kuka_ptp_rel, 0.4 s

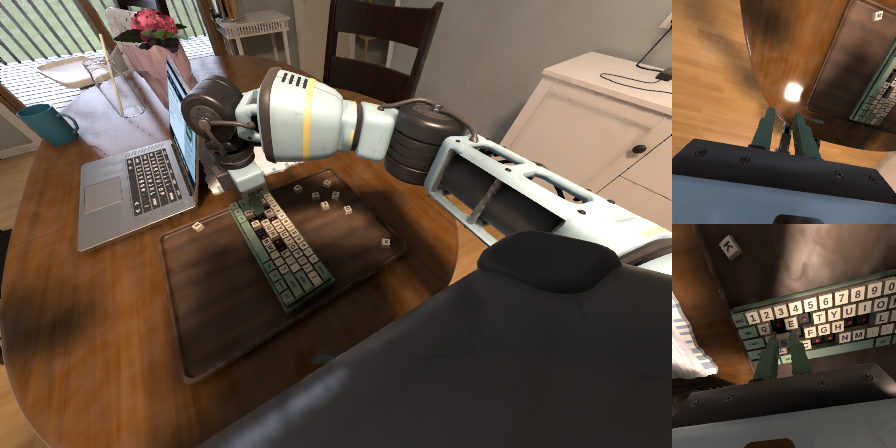R joints 117 12 -79 73 -99 97 -37, 590 -43 62, 0 0 -100, -99 -12 0, 17. L joints 153 57 -88 118 -62 106 -109, 406 263 259, -1 0 -100, 11 -99 0, 25. Torso joints 300. Base. Camera 212 -36 428, 53 -29 -79, -48 -88 0

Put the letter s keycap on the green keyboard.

R: PTP_REL {A1 -0.59, A2 0.03, A3 -0.32, A4 0.02, A5 -0.41, A6 -0.62, A7 -0.02}
R: GRIP(10.8)
L: PTP_REL {A1 0.01, A2 -0.05, A3 0.00, A4 0.00, A5 0.02, A6 0.00, A7 0.05}
